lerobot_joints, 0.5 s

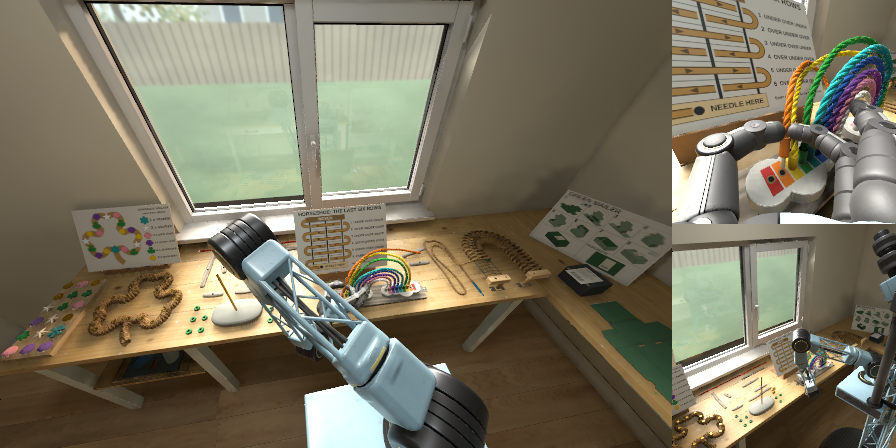R joints -43 67 -7 133 -105 87 -70, 572 46 86, 80 -60 -4, -60 -80 1, 2, tips 0 -10 159, 30 94 176, 0 15 161, -30 95 177. Torso joints 504. Base. Camera 23 188 905, 75 -14 -65, -19 -98 0
{"j1.pos": -43.4, "j2.pos": 66.9, "j3.pos": -6.6, "j4.pos": 133.5, "j5.pos": -104.6, "j6.pos": 86.8, "j7.pos": -69.7, "grip.pos": 1, "thumb_x.pos": 0.0, "thumb_y.pos": -10.2, "thumb_z.pos": 159.2, "index_x.pos": 30.3, "index_y.pos": 94.3, "index_z.pos": 176.5, "middle_x.pos": 0.0, "middle_y.pos": 15.1, "middle_z.pos": 161.1, "ring_x.pos": -30.3, "ring_y.pos": 94.6, "ring_z.pos": 176.5, "t1.pos": 504.3, "forward.pos": 0.0, "left.pos": 0.0, "turn_left.pos": 0.0}

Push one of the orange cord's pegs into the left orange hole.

{"j1.pos": -43.6, "j2.pos": 65.9, "j3.pos": -6.9, "j4.pos": 134.2, "j5.pos": -104.7, "j6.pos": 86.7, "j7.pos": -69.3, "grip.pos": 0, "thumb_x.pos": 0.0, "thumb_y.pos": 4.3, "thumb_z.pos": 148.7, "index_x.pos": 30.3, "index_y.pos": 93.6, "index_z.pos": 176.2, "middle_x.pos": 0.0, "middle_y.pos": -7.9, "middle_z.pos": 146.1, "ring_x.pos": -30.3, "ring_y.pos": 92.6, "ring_z.pos": 177.0, "t1.pos": 504.4, "forward.pos": 0.0, "left.pos": 0.0, "turn_left.pos": 0.0}
